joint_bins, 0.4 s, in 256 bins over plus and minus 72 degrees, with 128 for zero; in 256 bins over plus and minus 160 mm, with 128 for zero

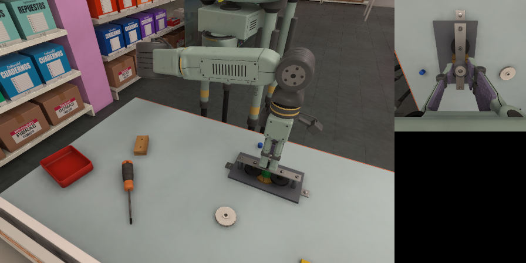R joints 7 107 -79 104 -71 97 3, 541 352 85, 1 0 -100, 99 13 1, 29. Torso joints 597. Base. Camera 1002 440 520, -64 -45 -63, -57 82 0

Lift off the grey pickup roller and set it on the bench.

122 133 131 117 132 134 125 54 128 128 128 128
